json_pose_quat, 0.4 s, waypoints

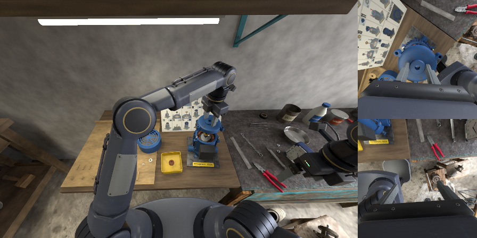R 173 -381 1171, 0 0 -100, 0 -100 0, 104. L 441 -161 1152, -1 0 -100, -90 -44 0, 43. Base. Camera 52 -6 1575, 69 -2 -73, -3 -100 0
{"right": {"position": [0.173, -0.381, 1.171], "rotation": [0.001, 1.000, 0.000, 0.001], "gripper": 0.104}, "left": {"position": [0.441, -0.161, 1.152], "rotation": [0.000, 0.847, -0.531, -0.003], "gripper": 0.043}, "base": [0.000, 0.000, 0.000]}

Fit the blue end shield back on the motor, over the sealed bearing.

{"right": {"position": [0.173, -0.380, 1.172], "rotation": [0.001, 1.000, 0.003, -0.001]}, "left": {"position": [0.442, -0.163, 1.145], "rotation": [0.001, 0.847, -0.532, 0.000], "gripper": 0.033}, "base": [0.000, 0.001, 0.000]}
